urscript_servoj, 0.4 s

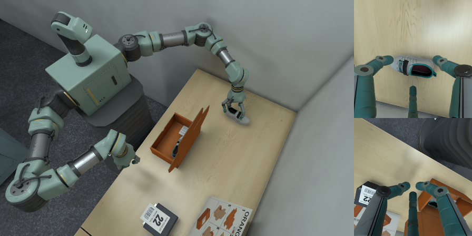R joints 108 39 -103 128 129 -97 18, 382 -151 194, 0 0 -100, -13 99 0, 15, tips 0 -16 147, 13 8 147, -13 8 147. L joints 84 63 -96 80 113 -72 73, 567 444 81, 26 -14 -96, -78 -61 -13, 94, tips 0 55 147, 47 -27 146, -48 -28 147. Torso joints 364. Base. Camera 744 -182 1111, -34 32 -88, 74 67 -4
servoj([1.8766, 0.6861, -1.7921, 2.2333, 2.2486, -1.6848, 0.3209]) # right
rq_move(228) # right
set_thumb([0.000, -0.016, 0.147]) # right
set_index([0.013, 0.008, 0.147]) # right
set_middle([-0.013, 0.008, 0.147]) # right
servoj([1.4739, 1.0954, -1.6816, 1.3925, 1.9727, -1.2621, 1.2711]) # left
rq_move(86) # left
set_thumb([0.000, 0.055, 0.147]) # left
set_index([0.047, -0.027, 0.146]) # left
set_middle([-0.048, -0.028, 0.147]) # left
set_torso([0.364])
set_base([0.000, 0.000, 0.0000])

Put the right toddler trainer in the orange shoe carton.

servoj([1.8769, 0.6866, -1.7921, 2.2345, 2.2485, -1.6847, 0.3214]) # right
set_middle([-0.014, 0.008, 0.147]) # right
servoj([1.3925, 1.0740, -1.6773, 1.3608, 1.9250, -1.1693, 1.2281]) # left
rq_move(85) # left
set_thumb([0.000, 0.056, 0.147]) # left
set_index([0.048, -0.028, 0.146]) # left
set_middle([-0.048, -0.027, 0.147]) # left
set_base([0.000, 0.000, 0.0001])
